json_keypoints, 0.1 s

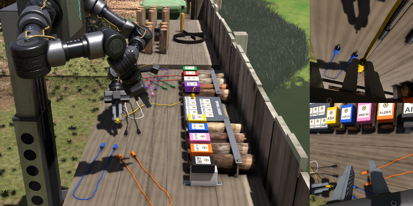R 477 -402 1143, 33 41 -85, 33 -89 -31, 27. L 322 -139 938, 9 -58 -81, 99 15 1, 13. Base. Camera 589 -1634 1701, -6 91 -42, 100 7 0
{"right": {"points": [436.3, -451.3, 1244.9, 468.9, -380.7, 1150.5, 484.1, -422.5, 1136.1]}, "left": {"points": [310.9, -68.4, 1034.4, 338.2, -136.2, 937.8, 306.1, -141.0, 937.6]}, "base": [0.0, 0.0, 0.000]}

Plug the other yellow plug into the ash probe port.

{"right": {"points": [436.4, -451.3, 1245.1, 469.0, -380.8, 1150.7, 484.2, -422.6, 1136.3]}, "left": {"points": [317.4, -71.7, 1093.6, 341.2, -141.4, 998.4, 321.3, -143.0, 996.7]}}
